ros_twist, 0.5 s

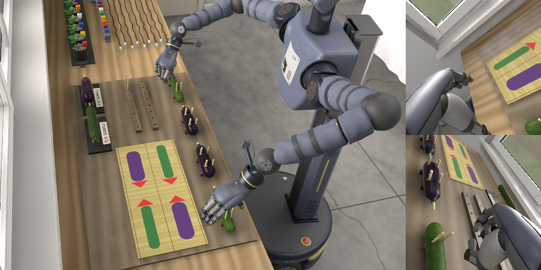R 539 -276 857, 9 11 -99, 45 88 14, 5, tips 18 32 106, 18 62 108, 6 43 73, -10 40 65, -21 39 58. L 429 510 973, 0 0 -100, -97 -22 0, 96, tips 15 12 123, 21 -106 124, 4 -106 125, -13 -107 122, -28 -104 102. Base. Camera 653 1295 2042, -13 -71 -69, -99 12 6

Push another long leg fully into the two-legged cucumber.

right_twist: {linear: {x: 0.187, y: -0.048, z: -0.006}, angular: {x: 0.02, y: 0.02, z: -0.69}}
right_gripper: {position: 0.006}
right_thumb: {thumb_x: 0.000, thumb_y: 0.000, thumb_z: 0.000}
right_index: {index_x: 0.000, index_y: 0.000, index_z: 0.000}
right_middle: {middle_x: 0.001, middle_y: 0.000, middle_z: 0.002}
right_ring: {ring_x: 0.000, ring_y: 0.000, ring_z: 0.002}
right_little: {little_x: -0.001, little_y: 0.000, little_z: 0.002}
left_twist: {linear: {x: 0.000, y: 0.000, z: 0.000}, angular: {x: 0.00, y: 0.00, z: 0.00}}
left_gripper: {position: 0.096}
left_thumb: {thumb_x: 0.000, thumb_y: 0.000, thumb_z: 0.000}
left_index: {index_x: 0.000, index_y: 0.000, index_z: 0.000}
left_middle: {middle_x: 0.000, middle_y: 0.000, middle_z: 0.000}
left_ring: {ring_x: 0.000, ring_y: 0.000, ring_z: 0.000}
left_little: {little_x: 0.000, little_y: 0.000, little_z: 0.000}
cmd_vel: {linear: {x: 0.000, y: 0.000}, angular: {z: 0.000}}
